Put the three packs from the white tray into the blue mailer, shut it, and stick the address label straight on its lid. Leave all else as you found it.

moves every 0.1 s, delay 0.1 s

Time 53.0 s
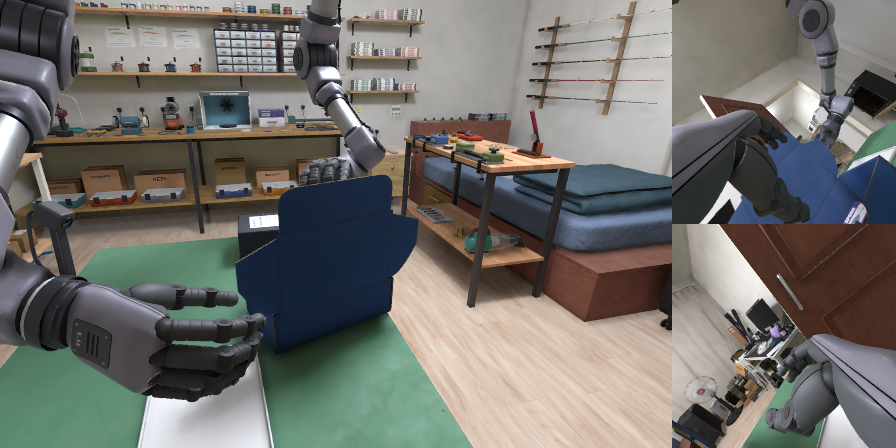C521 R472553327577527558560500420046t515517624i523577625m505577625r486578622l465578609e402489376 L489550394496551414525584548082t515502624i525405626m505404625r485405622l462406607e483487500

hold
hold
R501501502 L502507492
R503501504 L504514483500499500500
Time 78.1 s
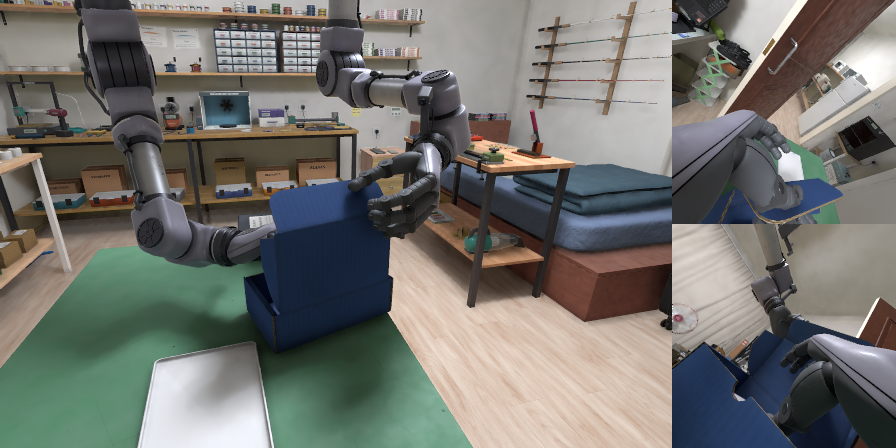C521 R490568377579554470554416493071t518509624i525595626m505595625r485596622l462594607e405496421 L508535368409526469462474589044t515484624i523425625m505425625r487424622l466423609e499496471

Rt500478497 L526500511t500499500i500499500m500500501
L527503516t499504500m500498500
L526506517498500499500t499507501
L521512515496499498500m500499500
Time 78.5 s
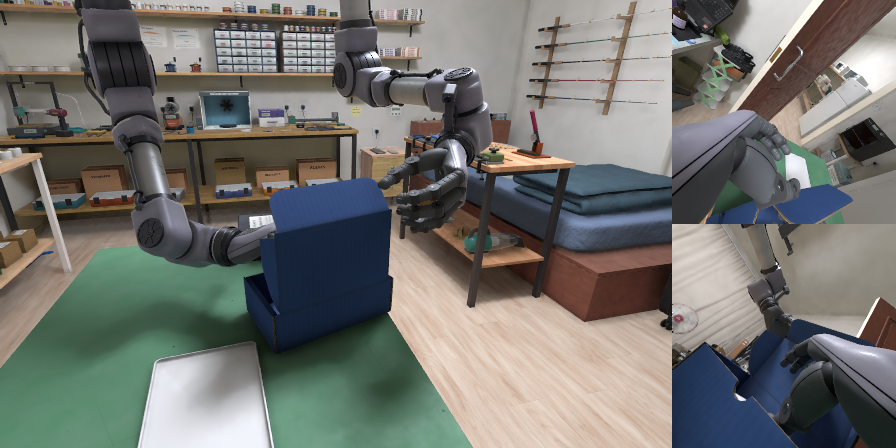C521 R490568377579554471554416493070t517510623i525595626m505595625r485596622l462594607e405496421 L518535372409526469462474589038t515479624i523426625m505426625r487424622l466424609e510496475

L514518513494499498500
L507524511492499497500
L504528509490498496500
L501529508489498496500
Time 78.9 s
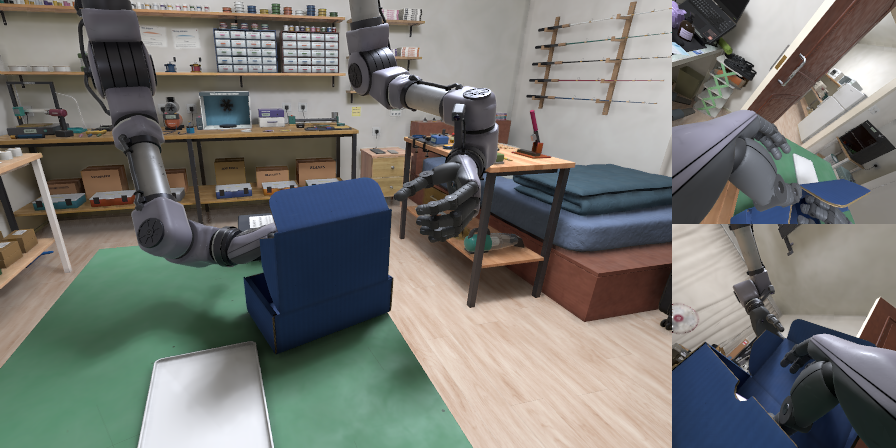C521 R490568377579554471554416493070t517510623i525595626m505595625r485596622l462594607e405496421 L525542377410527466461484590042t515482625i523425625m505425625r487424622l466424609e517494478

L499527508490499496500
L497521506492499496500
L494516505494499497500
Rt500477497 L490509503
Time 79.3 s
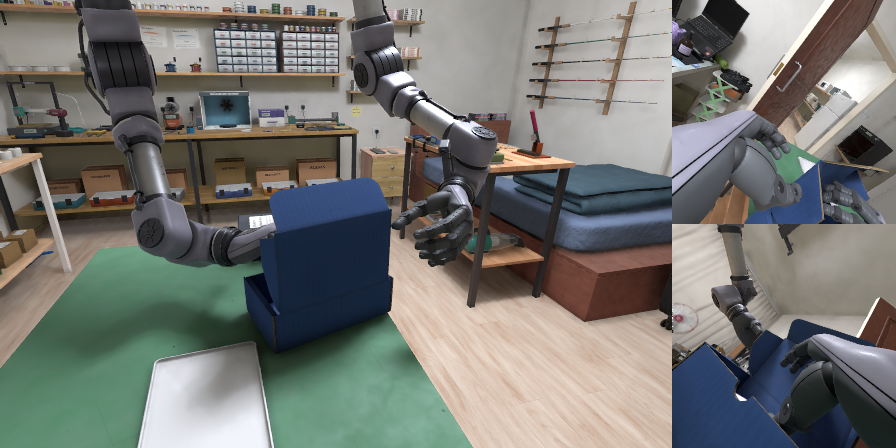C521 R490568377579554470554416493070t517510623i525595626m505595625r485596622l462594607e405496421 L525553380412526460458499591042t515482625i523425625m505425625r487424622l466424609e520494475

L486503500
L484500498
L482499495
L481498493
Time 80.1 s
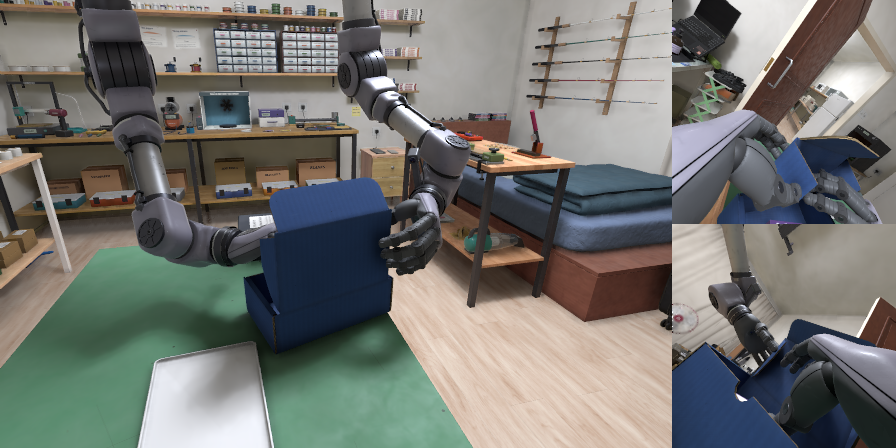C521 R490568377579554470554416493070t516510623i525595626m505595625r485596622l462594607e405496421 L511554376413526459458502591042t514482625i523425625m505425625r487424622l466424609e510496474

hold
hold
L500500500l500501500
L500500499i500504500m500504500r500504500l501504500
L499500497500499500500i500505500m500505500r500505500l501505500
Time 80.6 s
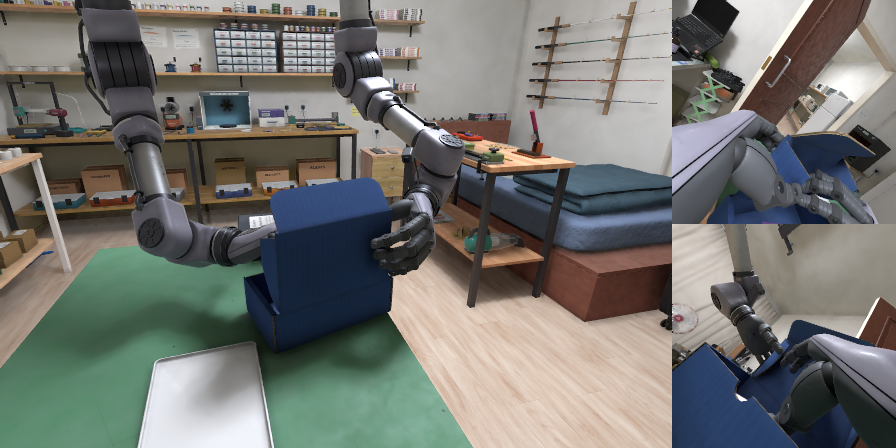C521 R490568377579554471554416493070t517510623i525595626m505595625r485596622l462594607e405496421 L509554375413526459458502591042t515482624i523425625m505425625r487424622l466424609e508496473

Li500505500m500505500r500505500l501505500
Li500505500m500505500r500505500l501505500
Li500505500m500505500r500505500l501505500
Li500505500m500505500r500505500l501505500
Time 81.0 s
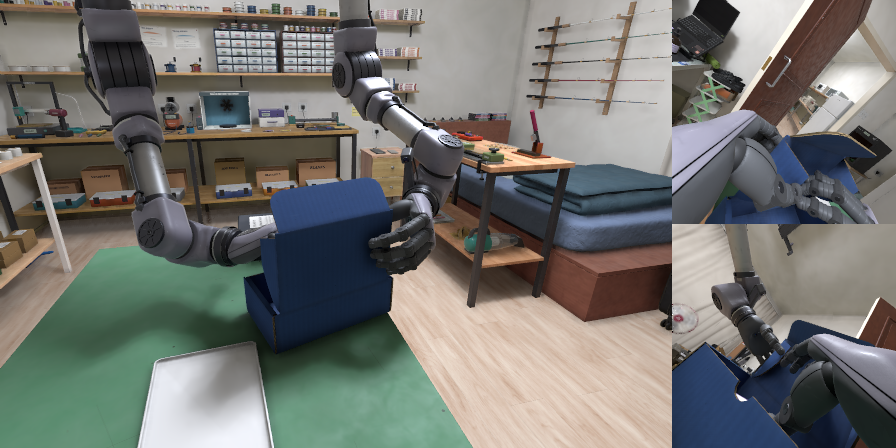C521 R490568377579554471554416493070t517510623i525595626m505595625r485596622l462594607e405496421 L509554374413526458457502590036t515482624i522431625m505431625r487431622l467431609e508496473

Li500505500m500505500r500505500l501505500
Li500505500m500505500r500505500l501505500
Li499505500m500505500r500505500l501505500
Li499505500m500505500r500505500l501505500
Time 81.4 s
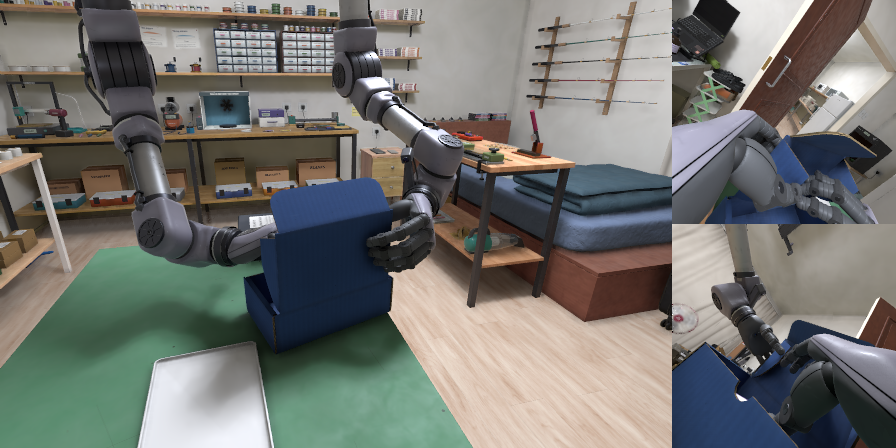C521 R490568377579554471554416493070t517510623i525595626m505595625r485596622l462594607e405496421 L509554374413526458457502590029t515482625i522438625m505438625r488437622l469437609e508496473

Li499506500m500505500r500505500l501505500
Lt500489499i500504499m500501499r500506500l501504500
Lt501480496i500506497m500502498
Lt502474493i499509495m500503497r500502500
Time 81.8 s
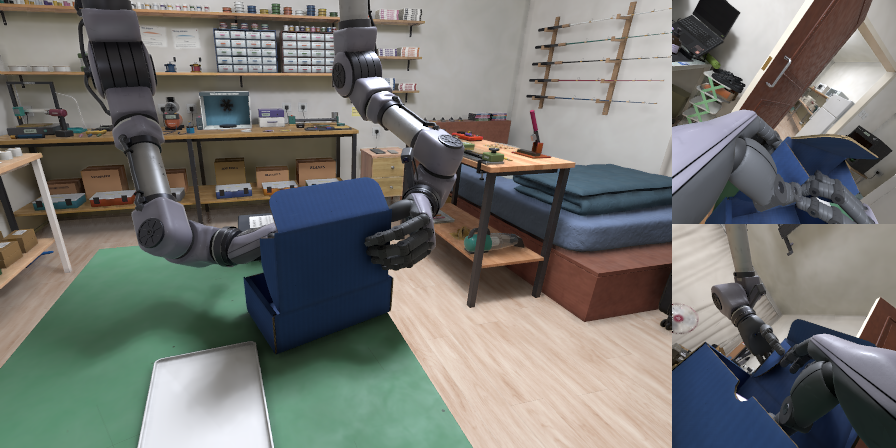C521 R490568377579554471554416493070t517510623i525595626m505595625r485596622l462594607e405496421 L509554374413526458457502590022t515479624i521442626m505442625r488443622l470443609e508496473

Rt501477497 Lt502481495i499510496r500504498
Lt501488497i499513496m500506499r500506497l500502500
Li499513496m500506499l501504500
L501500502t501491497i499514495m500507499l501505500
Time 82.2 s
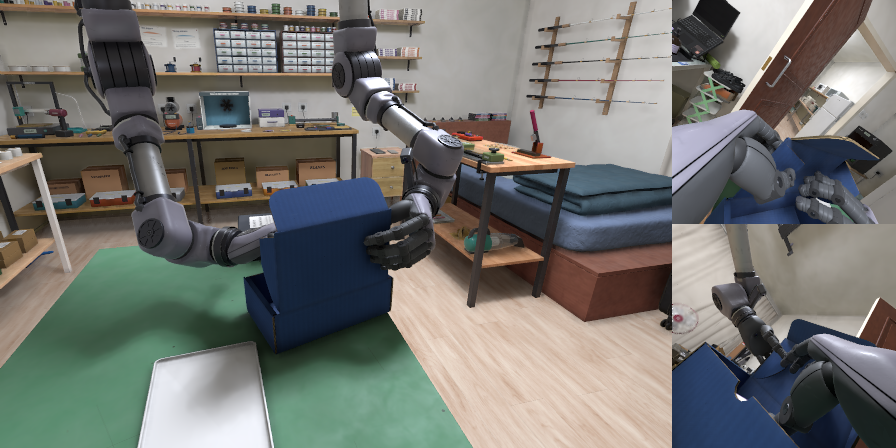C521 R490568377579554470554416493070t517510623i525595626m505595625r485596622l462594607e405496421 L509554374413526458457502590004t516464622i521445624m505445624r489446621l470445609e507496473

Lt501492498i499510497m500505499r500503499l501503500
L501500501501500501500t500497499i500503499m500501499r500501500l500499500
L501500501503500501500t500499500i500499500m500498500r500499500l499496500
L501500500503500501500t500500499i500498499m500498499r500498500l499496500
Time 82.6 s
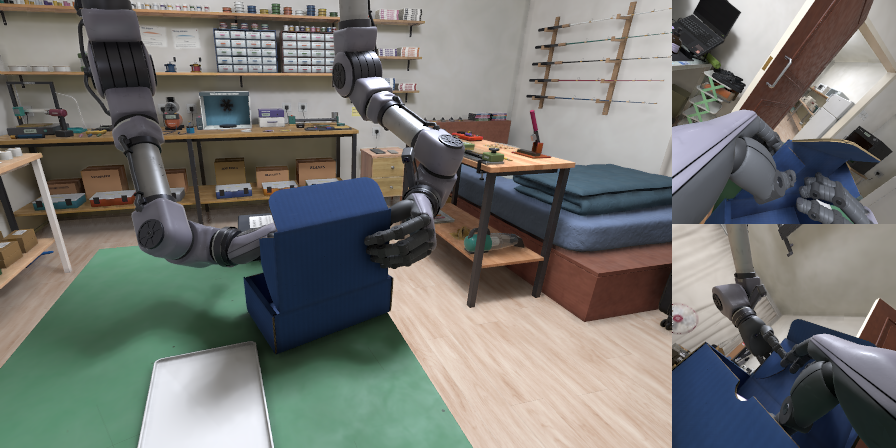C521 R490568377579553470554416493070t517510623i525595626m505595625r485596622l462594607e405496420 L509554374413526458457501590005t515466622i521446625m505446624r489447621l471447609e508496472

L501501501502500501500i500498500m500498500r500498500l499497500
L502500501t500501500m500498500r500498500l499498500
L502500503500500500500t500502500i500497500m500497500r500497500l499496500
L502500504t500508501i501490500m500491500r499492500l498492500
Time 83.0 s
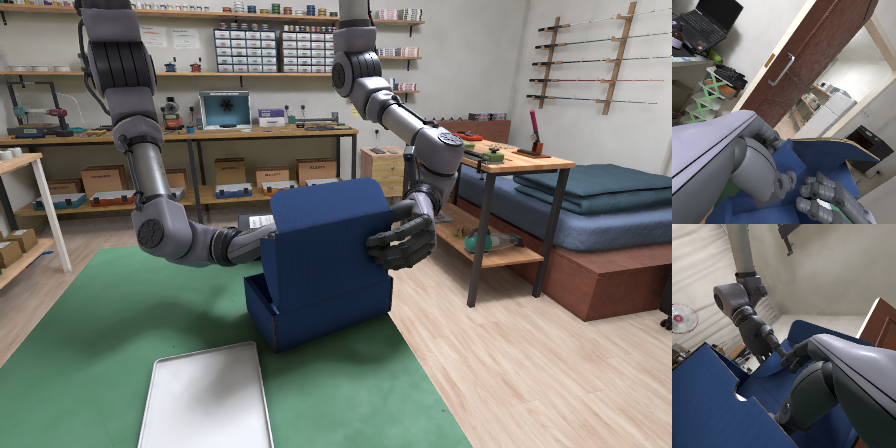C521 R490568377579554470554416493070t517510623i525595626m505595625r485596622l462594607e405496420 L509554374413526459457498590009t515467622i521443625m505443624r488444621l470443609e507496473

L502500504499500499500t500514501i502483499m500487500r499485501l497486500
L503500503t500517501i501484500m500486501
L503500504t500516501i501492500r499490500l498490500
L503500505t500511501i500498501
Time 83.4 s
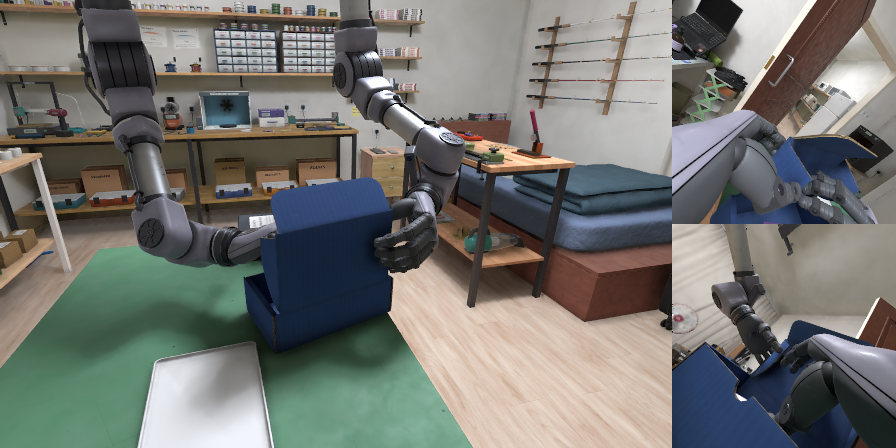C521 R490568377579554471554416493070t517510623i525595626m505595625r485596622l462594607e405496421 L511554375413526458457500590042t515484624i523426625m505428625r487429622l467429609e508496474

L504500505t500506500
L507500505t500502500r500499500
L509501506t500499500l500499500
L510501507t500494500
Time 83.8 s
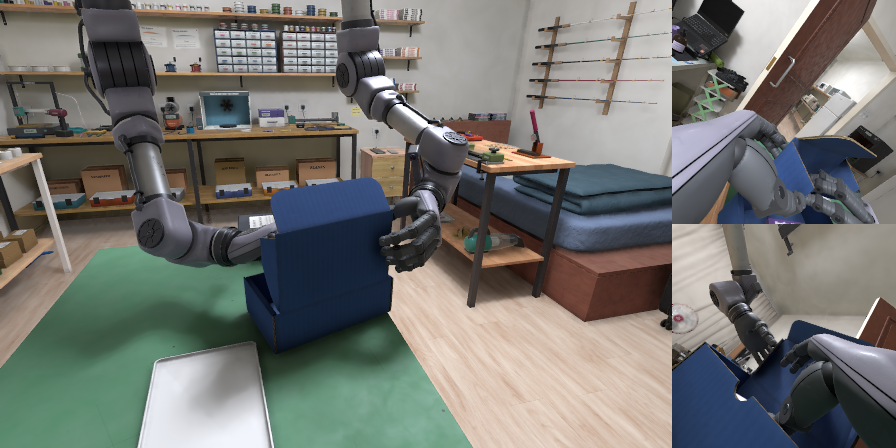C521 R490568377579554471554416493070t517510623i525595626m505595625r485596622l462594607e405496421 L512554377413526458457500590052t515492624i523425626m505426625r487426621l466426609e510496475

L511500507t500493500
L514499507t500494500
L514500507t500496500
L513500506t500497500
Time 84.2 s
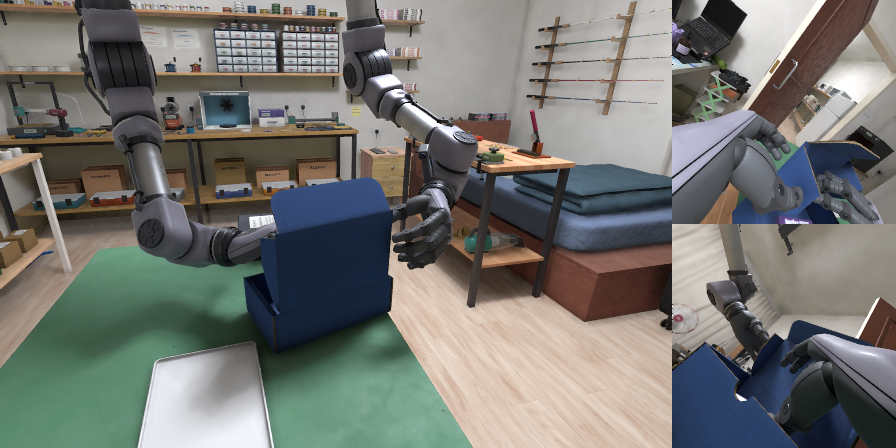C521 R490568377579554471554416493070t517510623i525595626m505595625r485596622l462594607e405496421 L518554380413526458457500590045t515485624i523425626m505426625r487426621l466425609e514495477

L510500505t500497500
L506500503t500497500
hold
hold
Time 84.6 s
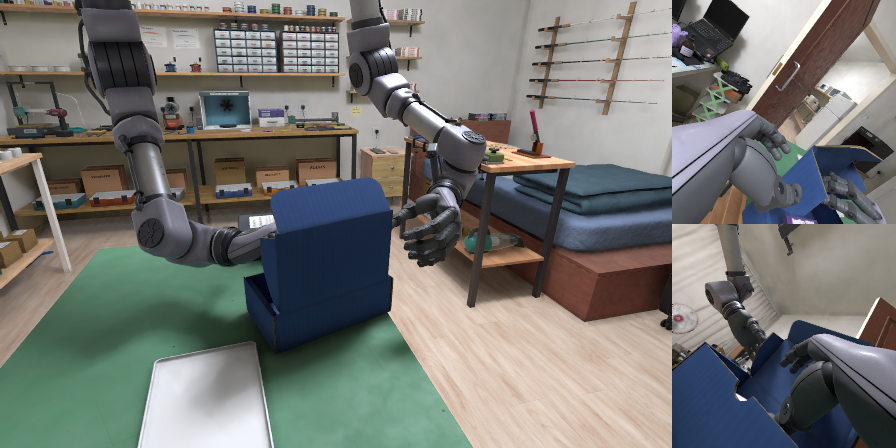C521 R490568377579554471554416493070t517510623i525595626m505595625r485596622l462594607e405496421 L522554382413526458457500590041t515482624i523425626m505426625r487426621l466425609e517494478

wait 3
L500500502
hold
L500501501
hold
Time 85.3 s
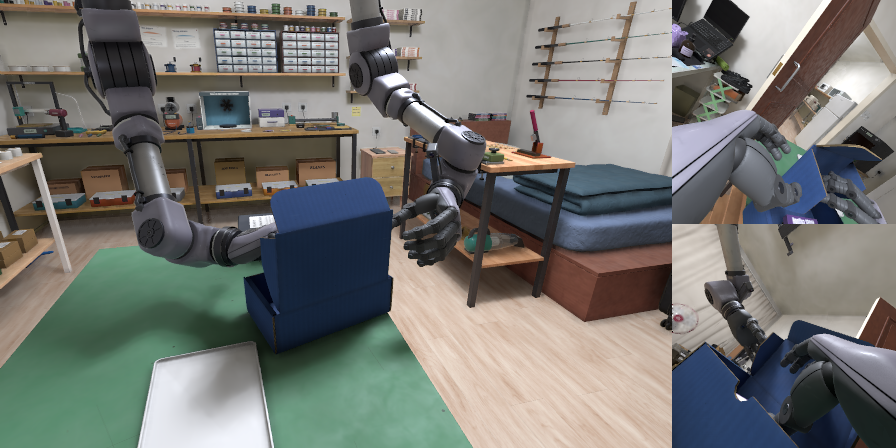C521 R490568377579554470554416493070t517510623i525595626m505595625r485596622l462594607e405496421 L521554382413526458457500590041t515481624i523425626m505426625r487426621l466425609e517494478

hold
Rt500477497 L501489496504501502500t500502500i500498500m500497500r500497500l500498500
L503477491508502503500t500505500i501495500m500494500r499494500l499494500
L504467486512502504500t500509500i501491500m500491500r499491500l499494500
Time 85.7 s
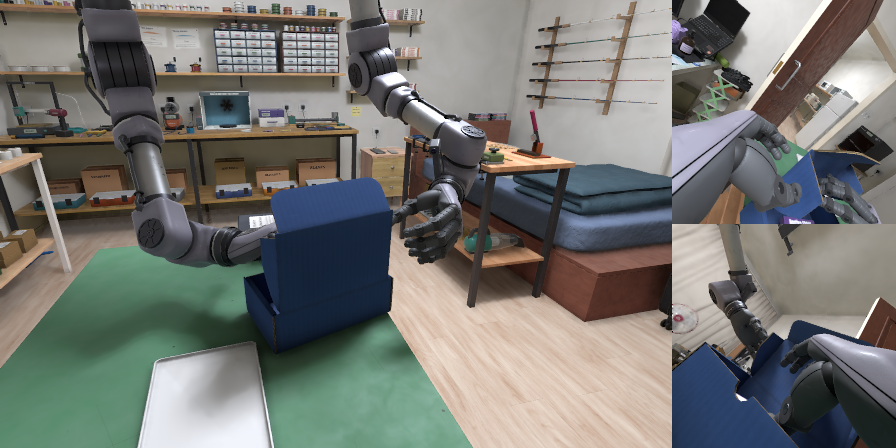C521 R490568377579554471554416493070t517510623i525595626m505595625r485596622l462594607e405496421 L522551381412526460458495591043t515482624i523424626m505424625r487424621l466424609e517494478

L502462482514502505500m500493500r499492500l499495500
L495466480512502505500l499495500
L487476481508501504500m500498500l499497500
L479486483504501502500
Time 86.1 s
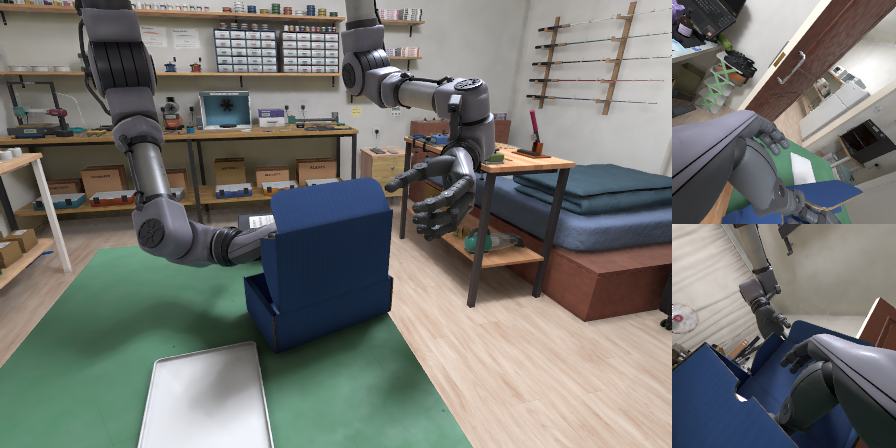C521 R490568377579554471554416493070t516510623i525595626m505595625r485596622l462594607e405496421 L521537374409527468461477589059t515490624i524416626m505416625r486415621l464416610e513495477

Rt501477497 L475494485
L475499491
L478502498
L483506505
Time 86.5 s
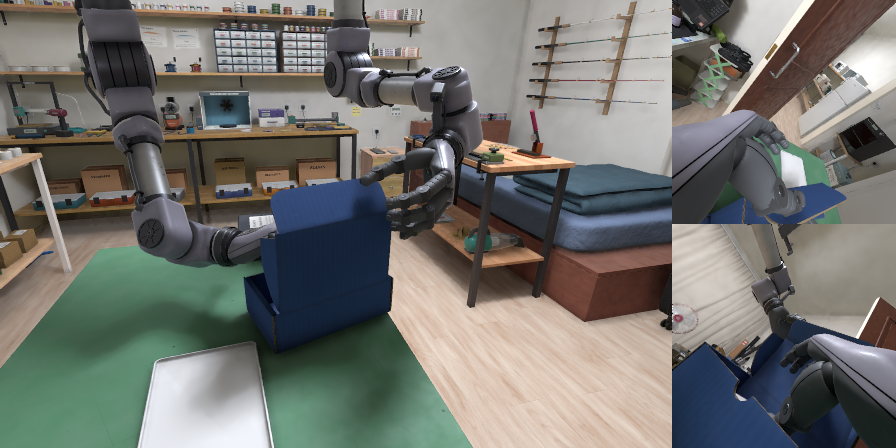C521 R490568377579554470554416493070t517510623i525595626m505595625r485596622l462594607e405496421 L511534368409527469462474589060t515491624i524416626m505416625r486415621l464416610e503496472

L487509509
L491510510
L493511510
L495512509
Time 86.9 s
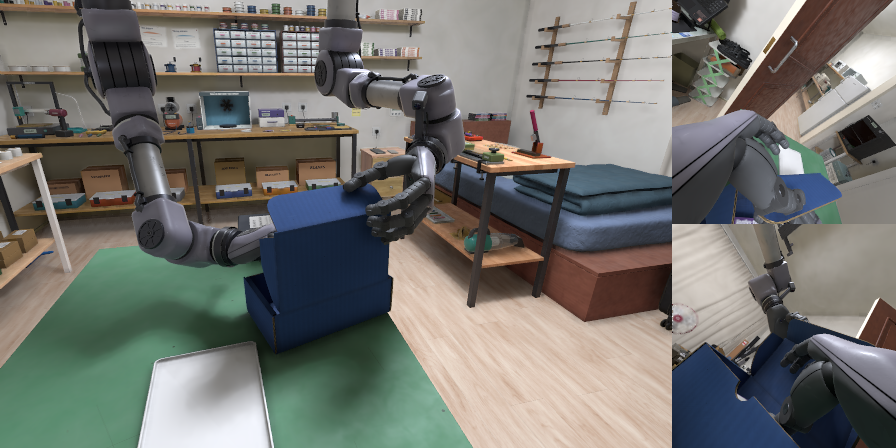C521 R490568378579553470554416493070t516510623i525595626m505595625r485596622l462594607e405496420 L506538371409527469462475589058t516489624i524416626m505416625r486415621l464416610e497496474

L496512508t498503500
L497511505
L498509504t496504500
Rt502477497 L499505502t496504500
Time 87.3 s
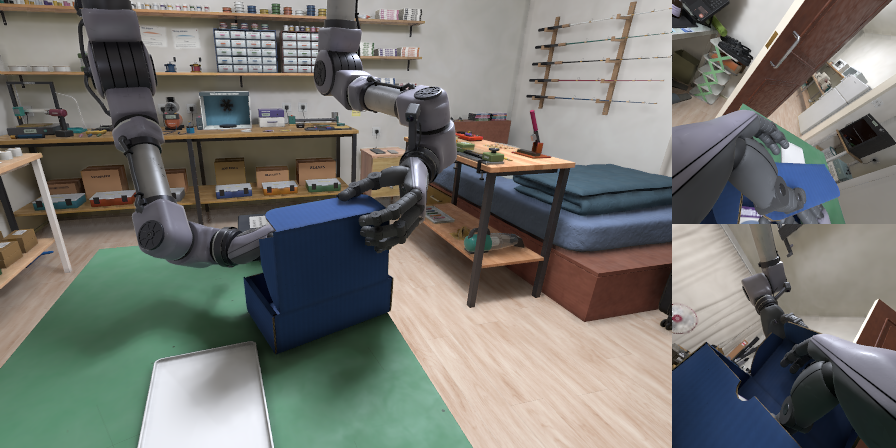C521 R490568378579553470554416493070t516510623i525595626m505595625r485596622l462594607e405496420 L504542374409526469462474589058t517489624i524416626m505416625r486415621l464416610e497496475

Lt495505500
Rl500501499
Rl500502499
Lt495504500
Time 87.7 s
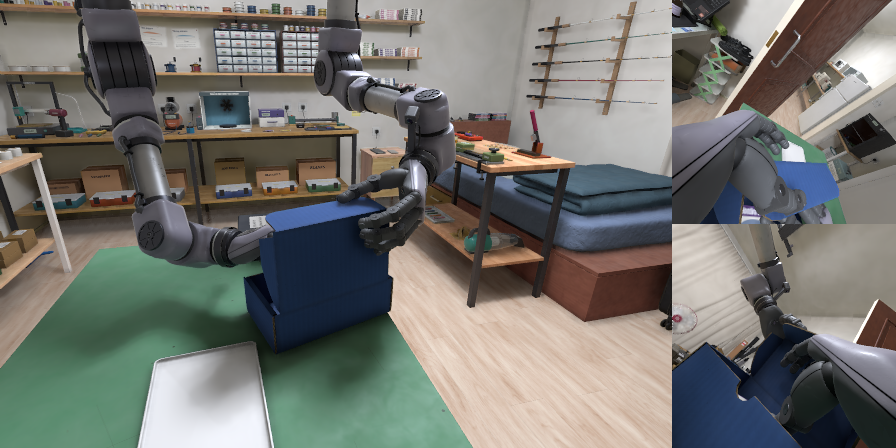C521 R490568378579553470553416493070t516510623i525595626m505595625r485596622l462594607e405496420 L504543374409526469462474589060t516490624i524416626m505416625r486415621l464416610e497496475

R500505501t501486499i500499500m500498500r500499500l502492503
R500502501t499494501i500495500m500494500r500495500l502491503 Lt495503500
R499497502t499496501i499492500m500491500r501492500l502491502 L499501502
R496492505499500501500t499498501i499491500m500495500r501490500 L499501503t495501500
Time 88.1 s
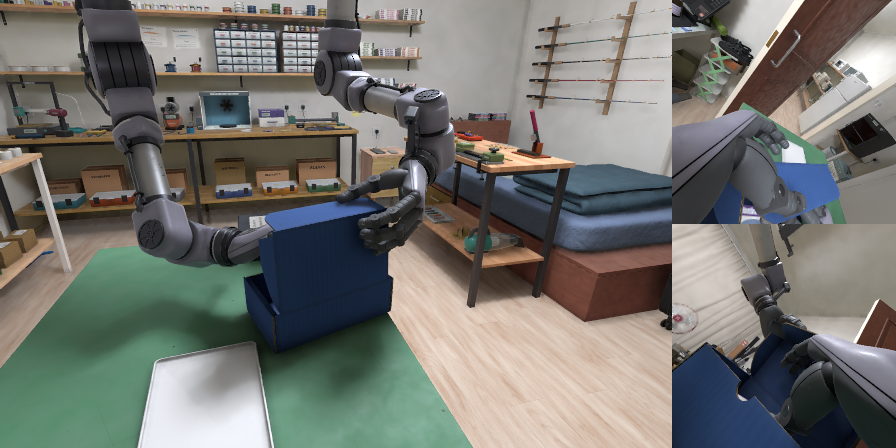C521 R490568378579553470554416493067t516510624i525592626m505592625r485593622l464587609e405496421 L504543374409526469462474589062t515493625i524416626m505416625r486415621l464416610e497496475

R493489509497500501500i500496500m500495500r500495500 L499501503t496499500
R489488515495500500500t500499500i500501500m500499500r500497500 L499501502t496498500
R486488520493499499500t500508500i500497500m500497500 L500501502t497497499
R485488522493499498500t500500499i500499500m500499500r500499500 L500501502t497496499
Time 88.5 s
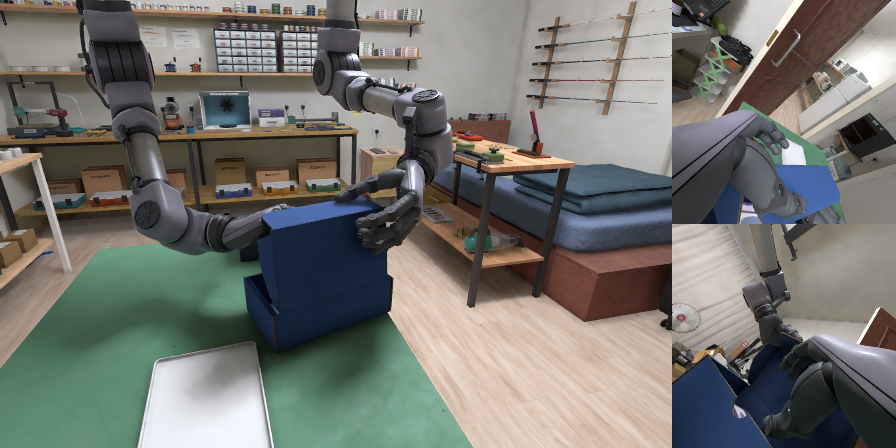C521 R486563383579552467555416498064t515508625i524587626m505586625r486586622l464584609e401494429 L503543375409526469462474589064t514495625i524416626m505416625r486415621l464416610e496496476

R486487522494499497500t500503500i500498500m500498500 Lt498495499
R489488519498498496500t500497500
R490490515504498496500t500499500 L501501500t498495500
R493494511510497497500
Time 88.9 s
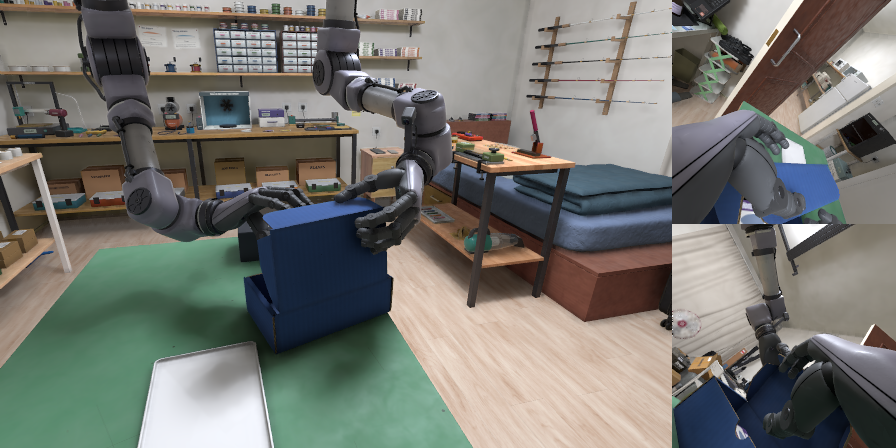C521 R481558391582547466551414504059t515510624i524585626m505584625r486585622l464584609e395492437 L503543375409526469462474589062t514493624i524416626m505416625r486415621l464416610e496496476

R495497509514496498500 Lt498495500
R497498506516496499500 Lt498495500
R496500506517496499500
R496500506518496499500 Lt498495500
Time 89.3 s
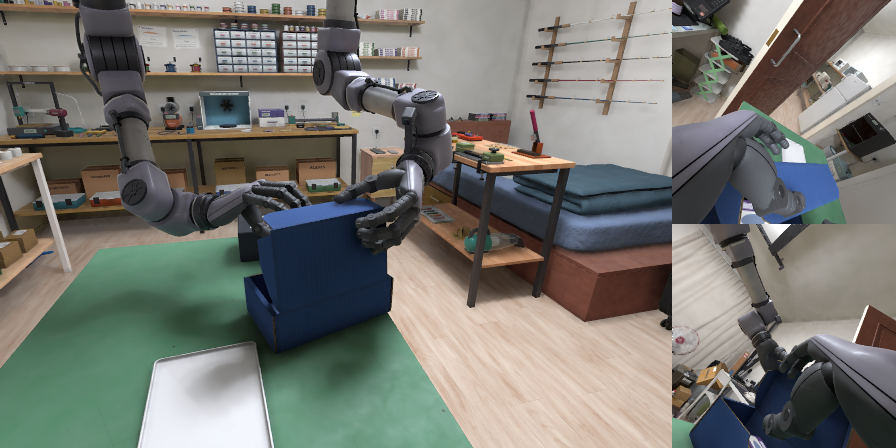C521 R478556395584551481549414488060t515510624i524585626m505584625r486585622l464584609e392490440 L503543375409526469462474589061t515492624i524416626m505416625r486415621l464416610e496496476

R497501507518496499500
R501503508517496499500
R504507510517496499500
R508511512518496499500
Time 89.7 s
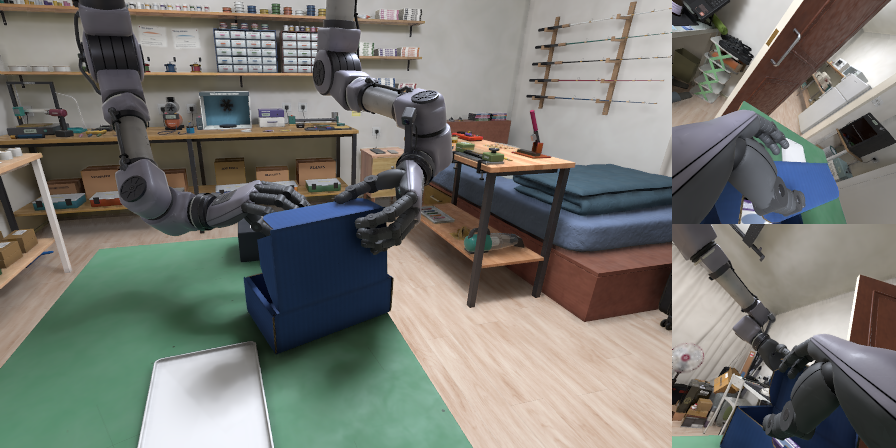C521 R478557400585552500549419469060t515510624i524585626m505584625r486585622l464584609e391490441 L503543376409526469462474589060t515491624i524416626m505416625r486415621l464416610e496496476

R510515514518496499500
R511516515517495499500
R510515513516496499500
R508513511514497499500
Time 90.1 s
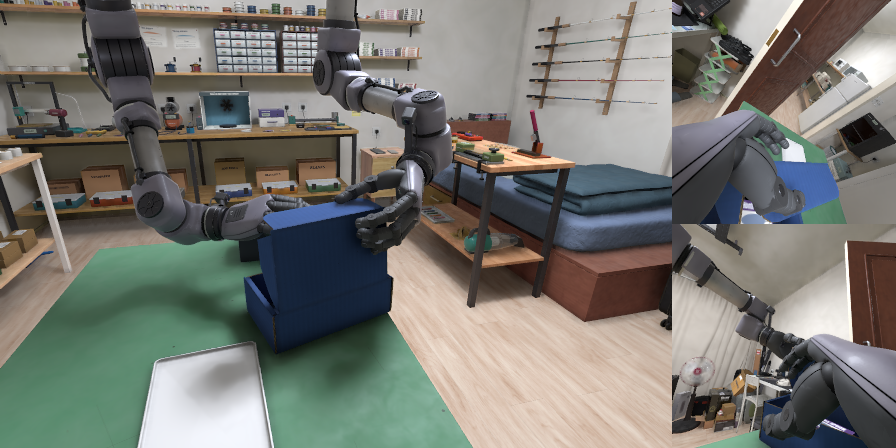C521 R482563406586548519551429452060t515510624i524585626m505584625r486585622l464584609e397492438 L503543375409526469462474589060t515491624i524416626m505416625r486415621l464416610e496496476

R506510509510497500500
R503505505505498500500
hold
R500501500
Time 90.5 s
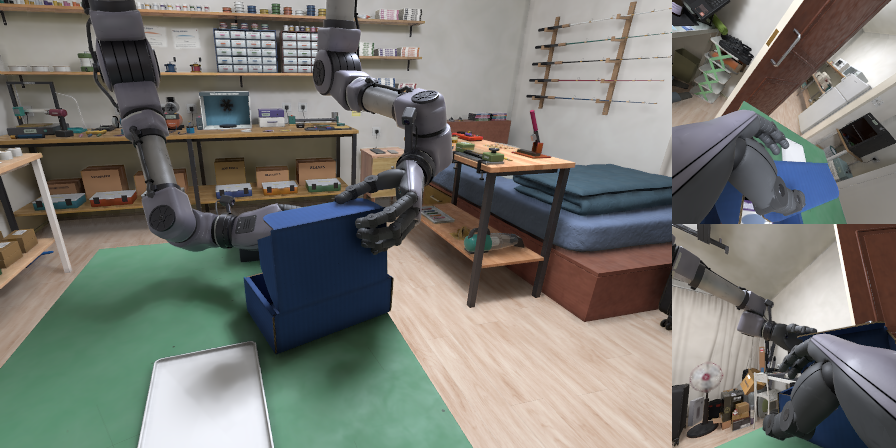C521 R484566410585544528552435444060t515510624i524585626m505584625r486585622l464584609e401493434 L503543375409526469462474589060t515490624i524416626m505416625r486415621l464416610e496496476

hold
hold
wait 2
R500505500
R500509500
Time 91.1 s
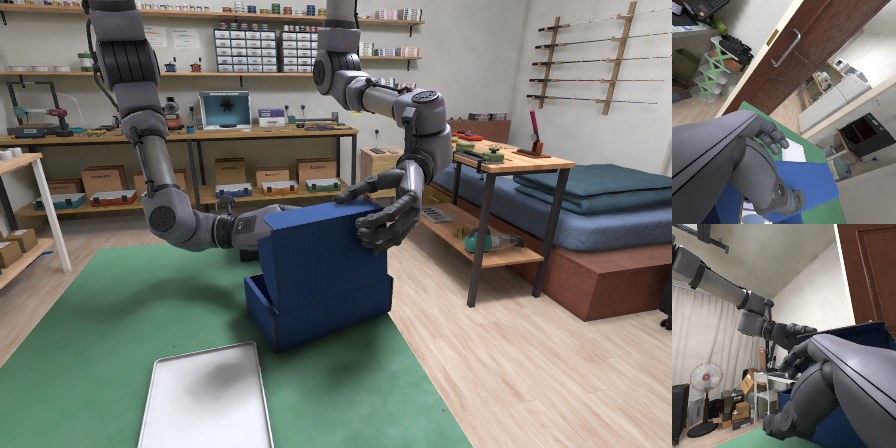C521 R484567410585544528552435445060t515510624i524585626m505584625r486585622l464584609e401493433 L503543375409526469462474589059t515490624i524416626m505416625r486415621l464416610e496496476

R500510499 Lt497497499
R500510500
R500510500
R500509500
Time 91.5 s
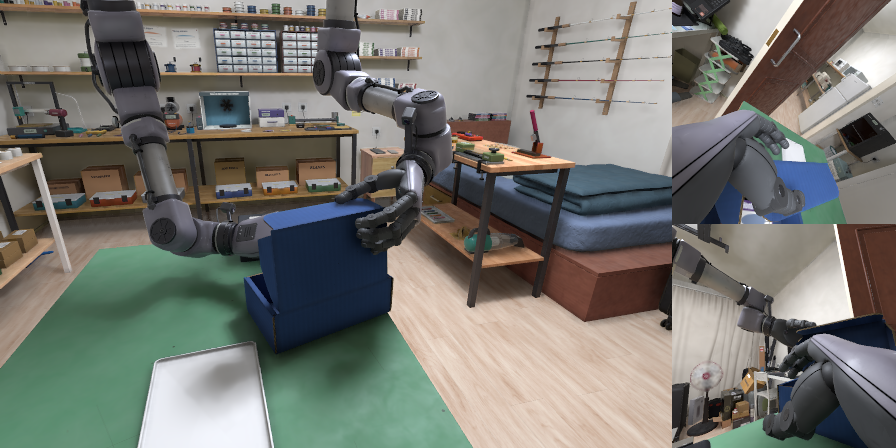C521 R484571410585544527552435445060t515510624i524585626m505584625r486585622l464584609e404495428 L503543375409526469462474589059t515490624i524416626m505416625r486415621l464416610e496496476

R500505500501500501500 Lt497498500
R500502501
Rl501497501
Rr500499500l501496501
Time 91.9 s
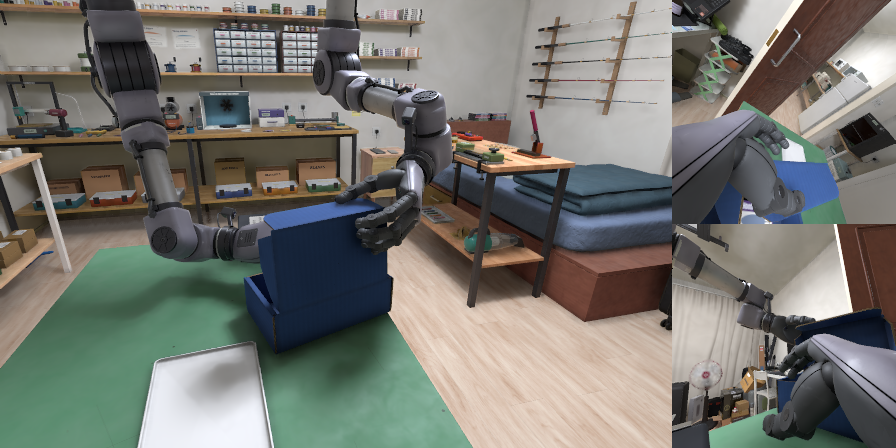C521 R484573409585545527552435445060t515510624i524585626m505584625r486585622l464587609e405495424 L503543375409526469462474589060t515490624i524416626m505416625r486415621l464416610e496496476

hold
Rl501495501 L499502502497500498500t497497500
L497503505495500497500
Rl501495501 L495504508493500496500
Rr500499500 L495505509491500494500
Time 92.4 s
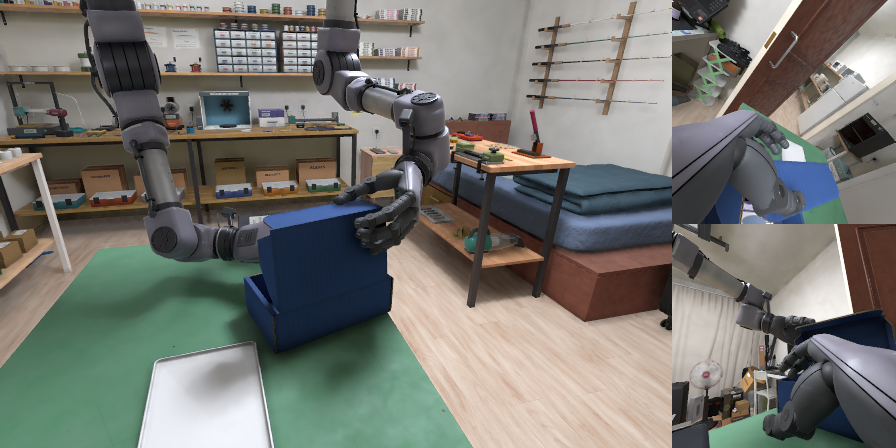C521 R485573409585545527552435445060t515510624i524585626m505584625r486585622l464586609e405495424 L503544376409527468462477590060t515491624i524416626m505416625r486415621l464416610e496495477

Rl501495502 L494507511489500493500t497498501
Rl501495502 L494507510489500494500
L494508510489500494500
Rl501496501 L494508509489500493500
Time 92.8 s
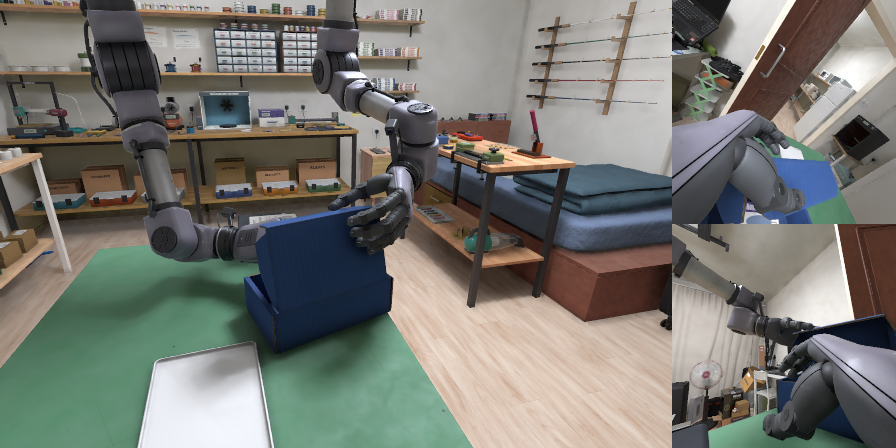C521 R485573409585545527552435445060t515510624i524585626m505584625r486585622l464586610e405495424 L500546380412530464461494592058t515489625i524416626m505416625r486415621l464416610e496495482

L494509509489500493500t497500499
L495509508489500493500
Rl501497500 L495509508489500493500
L496509508489500493500t497500499
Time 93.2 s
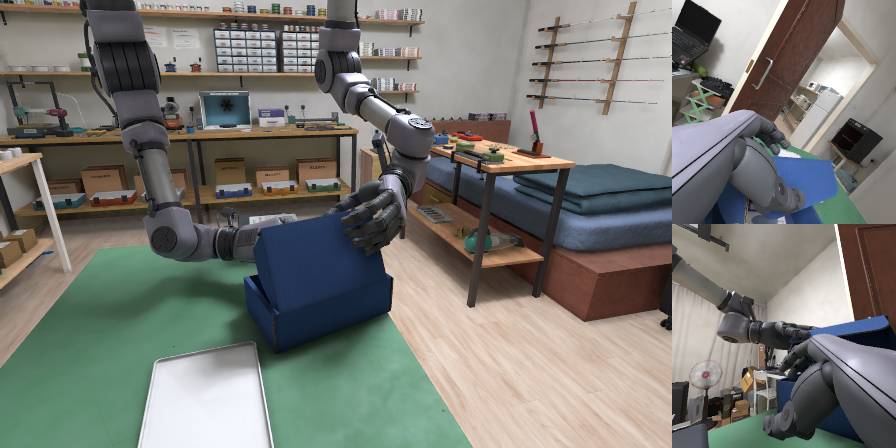C521 R484573409585545527552435445060t515510624i524585626m505584625r486585622l464586610e405495424 L498550384415533459461512591059t515489625i524416626m505416625r486415621l464416610e497494484

L497510507488500494500t497500500
Rr500499499l501495500 L497511505488500494500
L498512503488500493500t497501500
Rr500498500l501495501 L499513502488500492500
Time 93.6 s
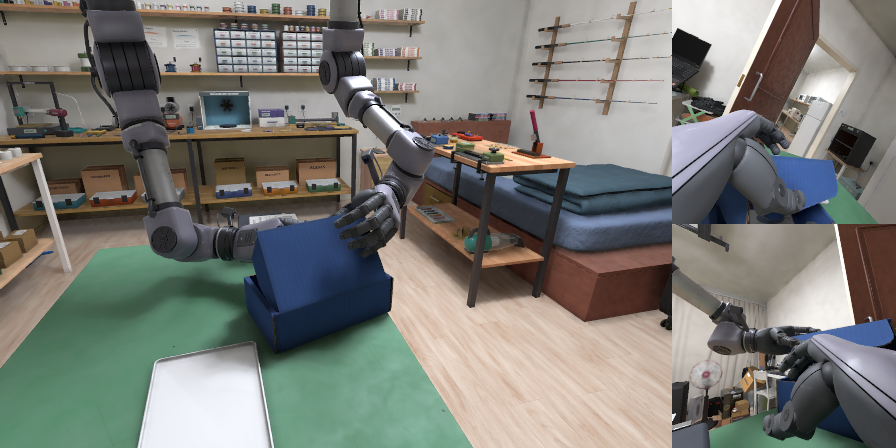C521 R484573409585545527552435445060t515510624i524585626m505584625r486585622l464585609e405495424 L496554386418533454463531588060t515491624i524416626m505416625r486415621l464416610e500495484

Rl501495501 L499512501489500493500
L500509501491500494500t496499500
Rl501496501 Lt496498500
L501502499497500499500
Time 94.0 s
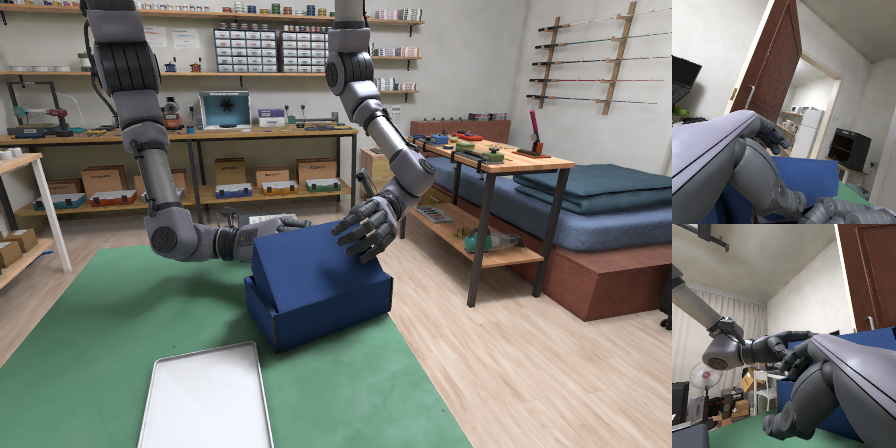C521 R485573409585545527552435445060t515510624i524585626m505584625r486584621l464584609e405495424 L496558387421534449467547582062t516492624i524416626m505416625r486415621l464416610e504496479

Lt496497499
hold
Lt496497499
L501500499499500499500t496497500
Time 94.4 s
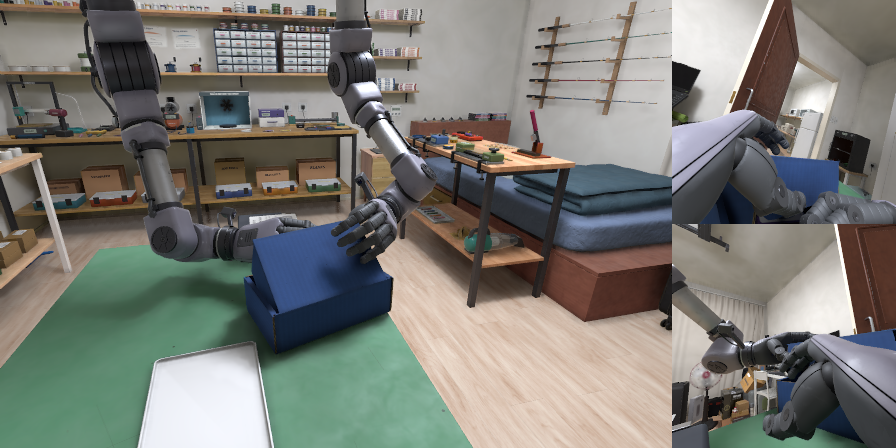C521 R484573409585545527552435445060t515510624i524585626m505584625r486584621l464584609e405495424 L496559388421533448467549581061t515492624i524416626m505416625r486415621l464416610e505496478

Rr500499500 L500503501497500497500
Rl501497501 L498506503494500496500
L497509505492500495500
L497511506492500495500t496498500
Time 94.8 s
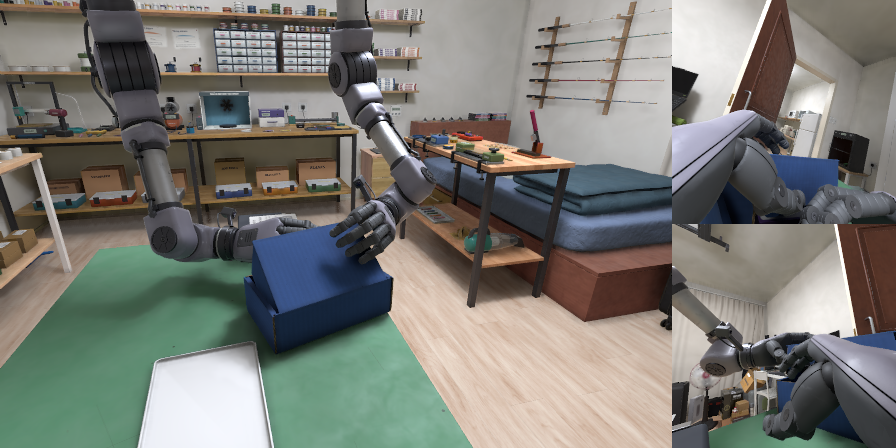C521 R484573409585545527552435445060t515510624i524585626m505584625r486584621l464584609e405495424 L495560388422533447469553579059t515490624i524416626m505416625r486415621l464416610e506496476

R498499501 L497511505497500498500t496501500
R496497500 L497510504503500502500t495506500
R491494500 L497507502510500506500t496507500
R486491500r500503501 L499506500514500508500
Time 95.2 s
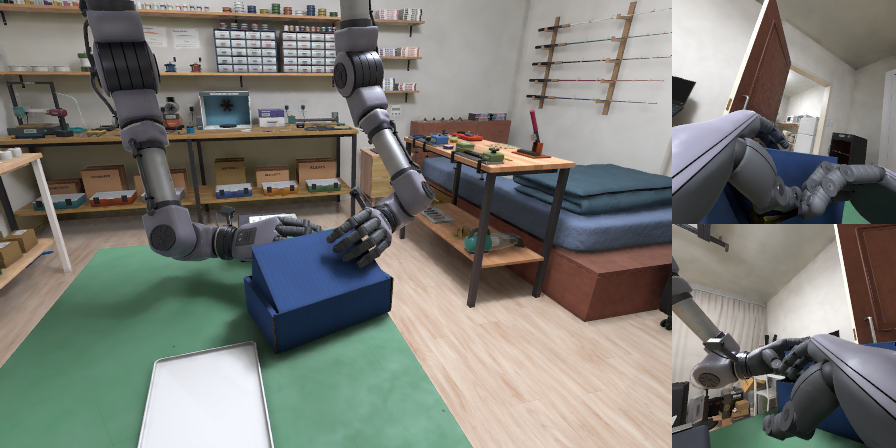C521 R484572409585545527552435445060t515510624i524585626m505584625r486581621l464584610e404495426 L494564391423533445470557577056t513487624i524416626m505416625r486415621l464414609e508496472

R479491502r500505501l501497500 L499507501514500508500t499504500l501504501
R477493503r500502500l500500499 L500507499511499507500t501501500l501505501
R480494503l499503499 L500505499507499505500t502499500l501506501
R485496503 L500502499504500502500t503497500i500501500m500501500l501503501
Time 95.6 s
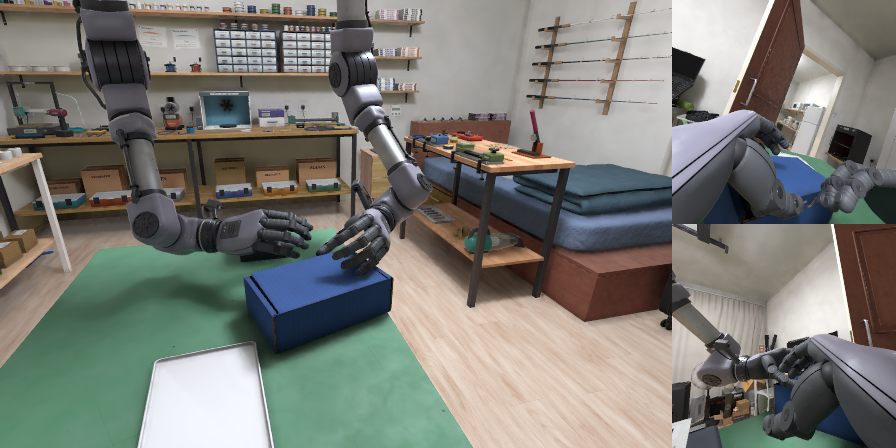C521 R476569410585545528552436444060t515510624i524585626m505584625r486585622l465581610e396493432 L494566391420534451465541584062t512493624i524416626m505416625r486415621l463413609e505496476

R491499502 Lt503498500i500499500m500500501
Rl500501500 Lm500500501l501503501
L500504500502500502500i500499500m500499500l501504501
Lm500500499
